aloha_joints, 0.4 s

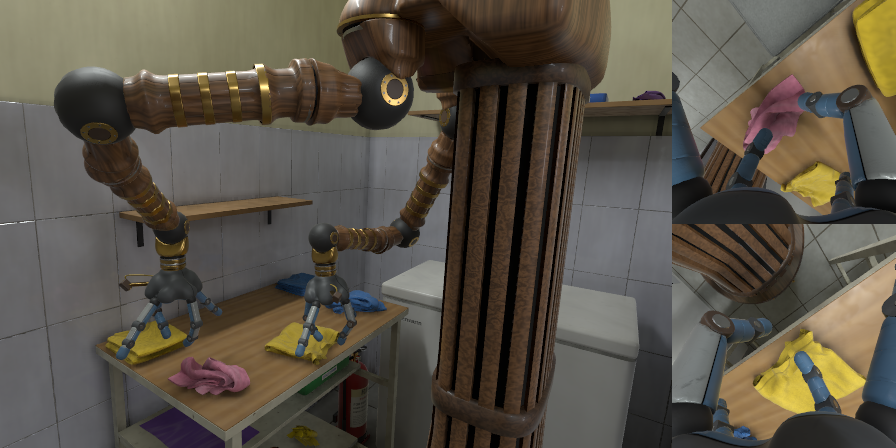R joints 38 35 -114 118 39 -100 82, 316 52 88, -11 1 -99, 99 10 -11, 48, tips 0 -34 179, 146 0 158, 0 34 178, -146 0 157. L joints 58 87 -127 106 -105 56 61, 577 355 128, 0 0 -100, 99 12 0, 55, tips 0 37 179, 146 0 157, 0 -37 179, -143 0 161. Torso joints 526. Base. Camera -284 890 592, 57 -81 -17, -82 -58 3
[1.011, 1.519, -2.219, 1.854, -1.839, 0.969, 1.065, 0.28, 0.000, 0.037, 0.179, 0.146, 0.000, 0.157, 0.000, -0.037, 0.179, -0.143, 0.000, 0.161, 0.664, 0.619, -1.981, 2.064, 0.680, -1.750, 1.431, 0.25, 0.000, -0.034, 0.179, 0.146, 0.000, 0.158, 0.000, 0.034, 0.178, -0.146, 0.000, 0.157, 0.526, 0.000, 0.000, 0.000]

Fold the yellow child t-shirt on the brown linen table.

[1.011, 1.519, -2.219, 1.854, -1.839, 0.969, 1.066, 0.28, 0.000, 0.037, 0.179, 0.146, 0.000, 0.158, 0.000, -0.037, 0.179, -0.146, 0.000, 0.157, 0.643, 0.695, -2.010, 2.078, 0.713, -1.711, 1.259, 0.22, 0.000, -0.031, 0.178, 0.146, 0.000, 0.158, 0.000, 0.031, 0.178, -0.146, 0.000, 0.157, 0.526, 0.000, 0.000, 0.000]
